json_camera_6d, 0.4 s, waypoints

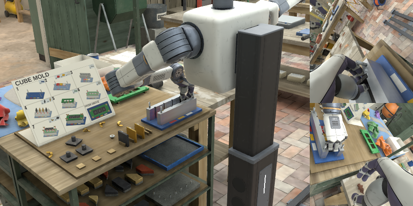R 303 -191 1998, 4 91 41, -99 -1 12, 36, tips 15 22 124, 24 72 125, 6 73 125, -10 40 66, -21 39 60. L 144 -17 1939, -13 82 56, -73 31 -61, 6, tips 15 -38 125, 24 -58 125, 7 -58 125, -10 -42 56, -22 -41 51. Base. Camera 861, -4 -91 -41
{"right": {"position": [0.303, -0.191, 1.998], "rotation": [-0.109, 0.409, -0.906, -0.993, -0.008, 0.116], "gripper": 0.036, "thumb": [0.015, 0.022, 0.124], "index": [0.024, 0.072, 0.125], "middle": [0.006, 0.073, 0.125], "ring": [-0.010, 0.040, 0.066], "little": [-0.021, 0.039, 0.060]}, "left": {"position": [0.144, -0.017, 1.939], "rotation": [0.669, 0.489, -0.560, -0.732, 0.307, -0.608], "gripper": 0.006, "thumb": [0.015, -0.038, 0.125], "index": [0.024, -0.058, 0.125], "middle": [0.007, -0.058, 0.125], "ring": [-0.010, -0.042, 0.056], "little": [-0.022, -0.041, 0.051]}, "base": [0.000, 0.000, 0.000]}

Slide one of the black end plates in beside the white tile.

{"right": {"position": [0.303, -0.191, 1.997], "rotation": [-0.109, 0.409, -0.906, -0.993, -0.008, 0.116], "gripper": 0.036, "thumb": [0.015, 0.021, 0.124], "index": [0.024, 0.072, 0.125], "middle": [0.006, 0.073, 0.125], "ring": [-0.010, 0.040, 0.066], "little": [-0.021, 0.039, 0.060]}, "left": {"position": [0.144, -0.017, 1.939], "rotation": [0.669, 0.490, -0.559, -0.732, 0.308, -0.608], "gripper": 0.014, "thumb": [0.015, -0.032, 0.125], "index": [0.024, -0.063, 0.126], "middle": [0.007, -0.063, 0.125], "ring": [-0.010, -0.041, 0.057], "little": [-0.021, -0.040, 0.052]}, "base": [0.000, 0.001, 0.000]}
